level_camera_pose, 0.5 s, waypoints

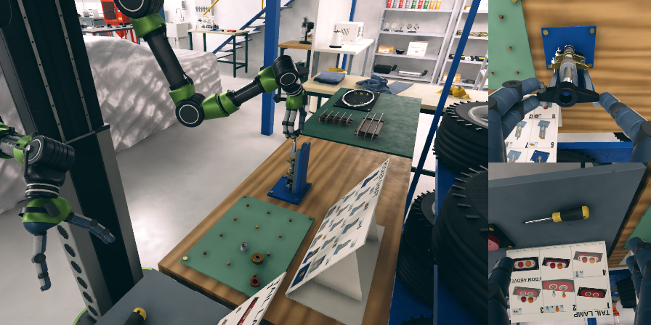R -354 502 464, 50 82 -29, 50 0 86, 126, tips 0 -75 146, 12 74 147, -12 74 147. L 193 437 1012, 9 99 -6, 59 0 80, 67, tips 0 43 145, 12 -42 146, -12 -42 146. Base. Camera 1581, 0 49 87, 100 -1 0
R411625366550582471550500586126t500500500i500500500m500500500 L548609503509599494559500580067t500500500i500500500m500500500 B500500500

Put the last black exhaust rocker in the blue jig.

L548619503508599493559501581052t500490499i500508499m500508499
